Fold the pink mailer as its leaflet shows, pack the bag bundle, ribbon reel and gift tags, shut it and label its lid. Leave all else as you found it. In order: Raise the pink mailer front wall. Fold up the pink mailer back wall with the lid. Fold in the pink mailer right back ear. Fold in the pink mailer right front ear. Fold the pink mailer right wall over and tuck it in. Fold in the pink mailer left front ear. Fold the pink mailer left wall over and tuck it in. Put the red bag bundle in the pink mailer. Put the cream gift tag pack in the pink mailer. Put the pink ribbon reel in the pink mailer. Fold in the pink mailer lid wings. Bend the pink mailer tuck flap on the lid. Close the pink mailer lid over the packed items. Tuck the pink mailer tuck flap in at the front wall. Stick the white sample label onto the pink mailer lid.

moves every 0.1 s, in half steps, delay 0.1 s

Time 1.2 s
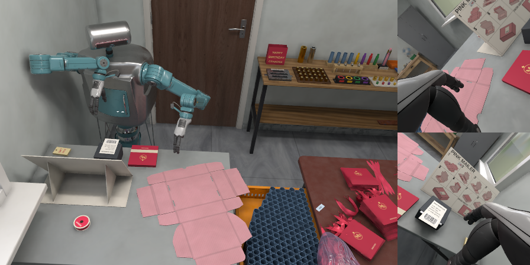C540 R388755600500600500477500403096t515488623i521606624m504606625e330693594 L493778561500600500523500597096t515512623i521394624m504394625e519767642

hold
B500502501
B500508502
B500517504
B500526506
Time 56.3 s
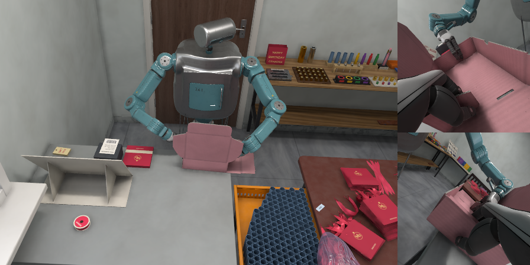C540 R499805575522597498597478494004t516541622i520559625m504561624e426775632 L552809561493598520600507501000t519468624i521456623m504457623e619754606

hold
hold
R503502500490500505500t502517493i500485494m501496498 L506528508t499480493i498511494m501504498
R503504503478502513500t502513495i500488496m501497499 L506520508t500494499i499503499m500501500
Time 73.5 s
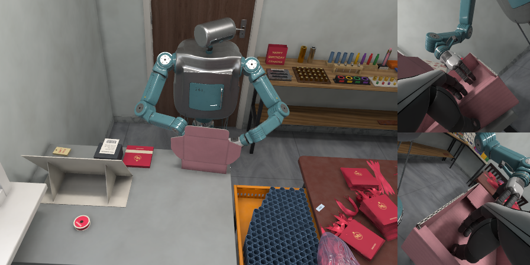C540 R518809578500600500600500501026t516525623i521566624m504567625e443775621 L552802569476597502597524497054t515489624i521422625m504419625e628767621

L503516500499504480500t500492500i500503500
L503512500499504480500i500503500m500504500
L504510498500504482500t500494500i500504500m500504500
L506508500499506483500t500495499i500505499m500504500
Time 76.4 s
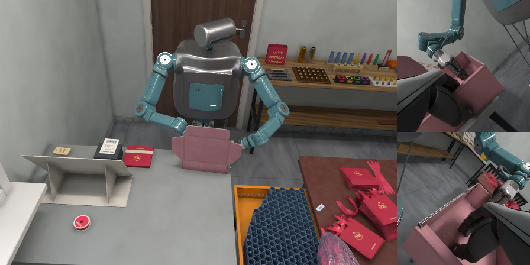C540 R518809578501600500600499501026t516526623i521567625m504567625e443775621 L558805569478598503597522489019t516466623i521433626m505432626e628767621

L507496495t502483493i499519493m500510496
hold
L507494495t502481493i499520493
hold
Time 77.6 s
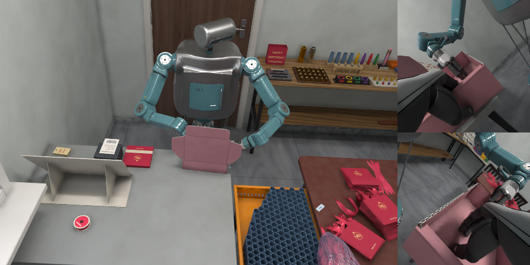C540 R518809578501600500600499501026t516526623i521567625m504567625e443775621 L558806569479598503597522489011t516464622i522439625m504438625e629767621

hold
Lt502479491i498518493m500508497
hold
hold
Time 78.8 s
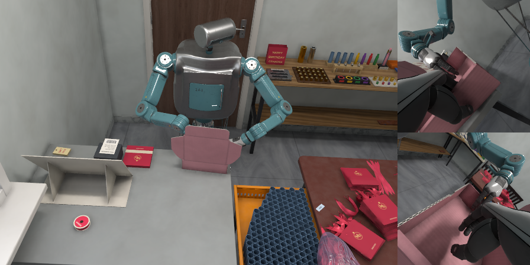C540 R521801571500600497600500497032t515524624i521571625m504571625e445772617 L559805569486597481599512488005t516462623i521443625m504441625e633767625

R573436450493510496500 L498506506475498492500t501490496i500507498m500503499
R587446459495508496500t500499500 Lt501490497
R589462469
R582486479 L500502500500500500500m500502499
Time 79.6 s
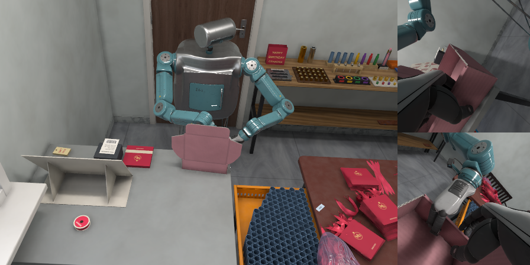C540 R549788559503600493599497490035t515522624i521572626m504572626e471761605 L558806569491594467599505488005t516462623i521443625m504441625e636767629

R503522500
R500518500
R497520500
hold
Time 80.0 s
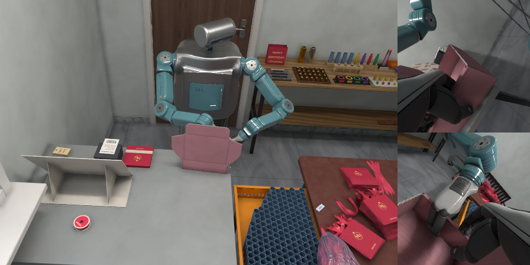C540 R551791558504600492599495489034t515522624i521570625m504572626e472762606 L558806569491594467599505488005t516462623i521443625m504441625e636767629

Ri501503501
hold
Ri501504501
hold
Ri501505501
R496508502
R496484502
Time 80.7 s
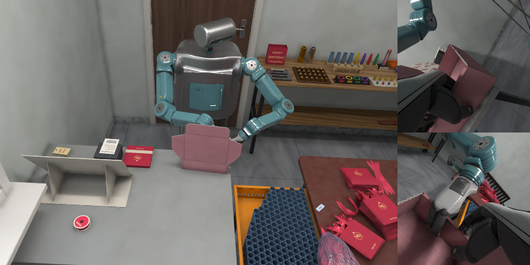C540 R551791558505600492599494489034t515522624i521570625m504572626e472762606 L558806569491594467599505488005t516462623i521443625m504442625e636767629

R478470510502500504500i501504501
R443470522503500503500i499500500
R410488533504502501500i499498500
R398498538504502501500i499497500
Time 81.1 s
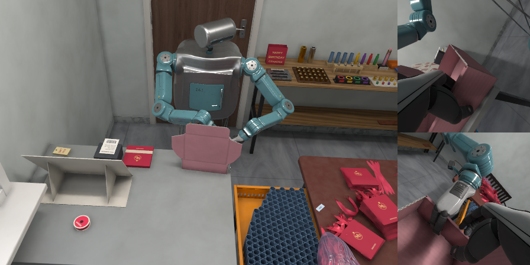C540 R545787561503600493599497489036t515522624i522575626m504572626e467762606 L558806569491594467599506488005t516462623i521443625m504441625e636767629

R396502540504502501500
R396504540504502501500
R395504541507502501500
R395504541507502501500
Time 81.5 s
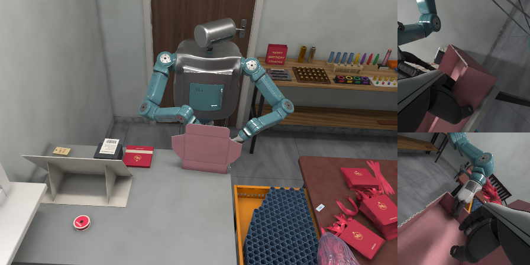C540 R523786569502600496599497487035t515522624i521572626m504572626e448767612 L558806569491594467599506488005t516462623i521443625m504441625e636767629

R406512535
R427528526504500501500
R453540517 Lt502490497i500505499m500501500
R479544508
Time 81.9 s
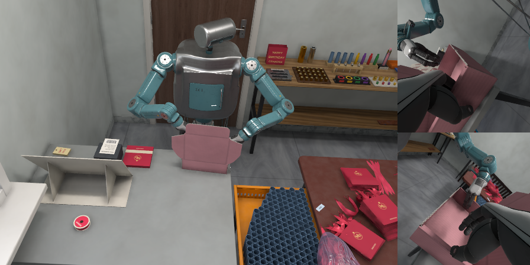C540 R506788575502600498599498486035t515522624i521572626m504572626e432769622 L558806569491594467599506488005t516462623i521443625m504441625e636767629

R495536503
R500520500
L500504500
hold
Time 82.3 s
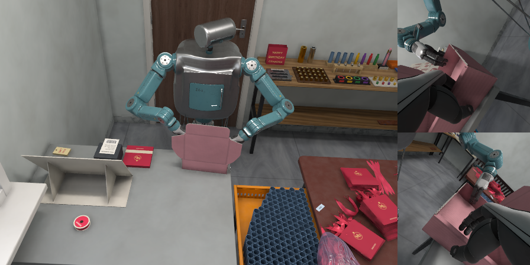C540 R501796577502600500599498486035t515522624i521572626m504572626e430772626 L558806569491594467599506488006t516462623i521442625m504441625e636767629

hold
hold
hold
R499498502
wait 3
R500508497500502500500t500504501i500493500m500494500 Lt502488495i499508497m500503499
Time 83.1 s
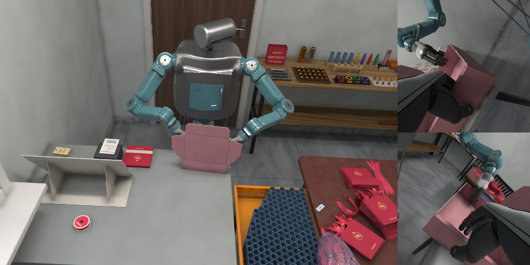C540 R501796577502600500599498486035t515522624i521572626m504572626e429771626 L558806569491594467599506488005t516462623i521442625m504441625e636767629

R500516497t500510501i500488500m500489500 Lt502485494i499510497m500504499
R500516500t500512500i500487500m500487500 Lt502484494
R500510500i500492499m500494499
Rt500506499i500496499m500495499 Li500510496m500504498
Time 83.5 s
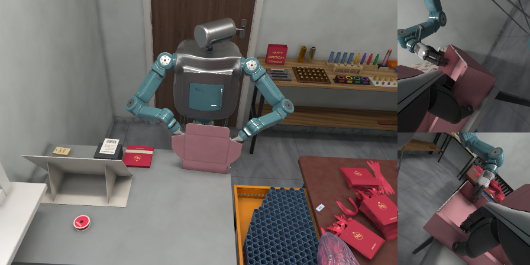C540 R501799577502600500599498485014t515531625i521560626m504561626e430772627 L558806569491594467599506488005t516462623i521443626m504441625e636767629

R500502497t500502499i500497499m500499499 L500504497
R498502490500498500500t501506498i500494498m500497499 L498502493
R496500480500496500500t501512496i500490497m500496499 L496502486498496499500
R494500468500494500500t501515494i499490496m500495498 L493502478498494499500e491496486
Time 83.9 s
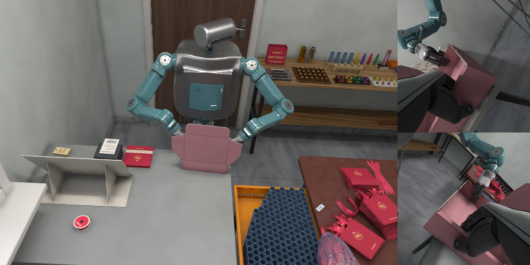C540 R501799576502600500599498486007t515535624i521556625m504558624e430772627 L558806569491594467599506488004t516461623i521442625m504442625e636767629

R490500460500494500500t501514495 L491502474500492500500
R490500457500492500500t501513496i499491497 L490504472500492500500
R491500458500492500500t501512496i500492497 L491502474500492500500
R493500465500494500500m501497499 L494502476500494500500
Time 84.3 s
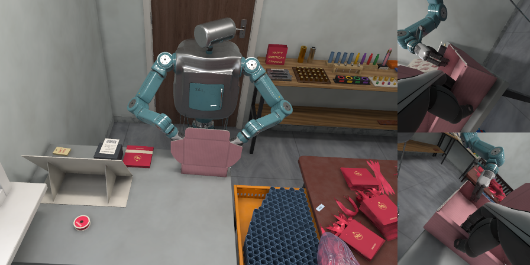C540 R499799568502600500600498491005t515536623i521555625m504557624e433770622 L556806563493594467600505494004t516461623i521443625m504442625e634767626

R494500473500496500500t501510497i500493498 L495502482500496500500
R496498486m500498499
Rt501509498i499494498 L498502496498498499500
R500500500t501508498
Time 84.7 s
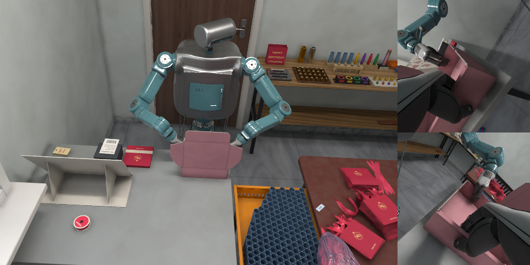C540 R498799563502600500600498494005t515536624i521555625m504557624e435768619 L556806560494594467600505496004t516461623i521443625m504442625e631767624

Rt501507498i499495498m500498500
Rt501506498i500496498m500499500
Rt501505499i500496499
Rt500503499i500498499 Lt501492497i499505498m500502499
Rt500501500i500499500m500500499 Lt500499500i500501500m500501500
R498486499t500499500i500501500m500501500 L500492500t500501500i500499500m500499500
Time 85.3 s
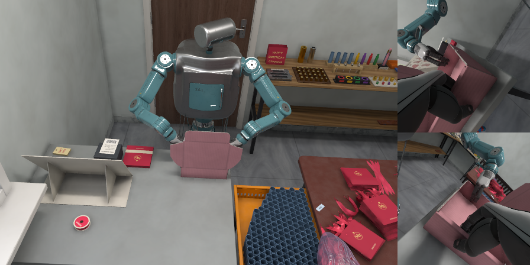C540 R498799563502600500600498494007t515535624i521556625m504557625e435768619 L556806560494594466600505497005t516462623i521442625m504441625e631767624

R498460499t500499500i500502500m500502500 L501476498t500502500i500498500m500498500
R497434497500502500500t500498500i500502500m500502500 L501456498t500502500i500498500m500498500
R491418498502506501500t500497500i500502500m500503500 L500442500t500503500i500498500m500497500
R473434495502518501500t500491500i500510500m500508500 L500434500t500509501i500491500m500492500
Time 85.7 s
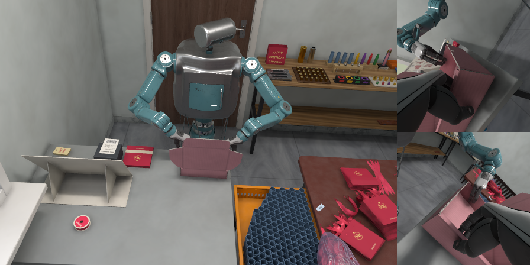C540 R498789563502600500600498493011t515533624i521559626m504560625e435765617 L556799560494594466600505497010t516464623i521439626m504439626e632766623

R453474490503534503500t500487500i500516499m500513500 L500432500t499515501i500486500m500487500
R438508489505544504500i500514500m500512500 L511432502t499519501i500483500m500486500
R437520487505548504500t500493500m500508500 L532434506t499520500i500483500m500485500
R438522489505548504500 L556440512t500515500i500487500m500486500
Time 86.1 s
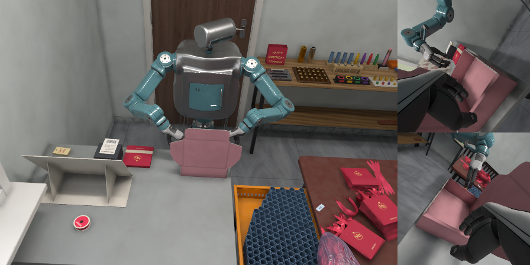C540 R487784561500600502595501468037t515521624i521574625m504572625e429762619 L557785561494594466600505497042t515481625i521423626m504425626e633760620

R440522487505546504500 L579446516
R440522487505546504500 L589446514t500504500
R440520487505546504500 L588442505499498502500
R440520487503548505500 L576432486493492505500
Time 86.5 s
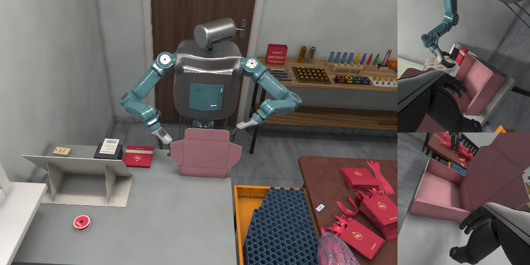C540 R474789558499600506578505437040t515519624i521575626m504575625e422763626 L574773563494594466600505497064t515493624i521413626m504413626e643753626

R441522488503548505500 L560420459488486508500
R441520488505546504500 L545410439484484510500
R440520487505546504500 L536406431482482511500
R438520489505548504500 L534406431482482511500
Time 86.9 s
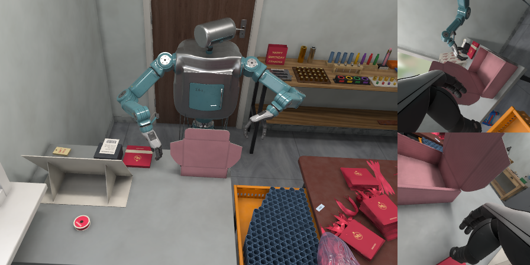C540 R463793556498600509555509417040t515519624i521575626m504575625e417764631 L585758556492590458599510504065t515493624i521413626m504413626e647746628

R438522489503548505500 L534402437482482511500
R438522489503546505500 L534400442481482513500e491464476
R437522487505546504500e491496508 L538396448480482514500
R441518488503542503500 L539394455480484514500
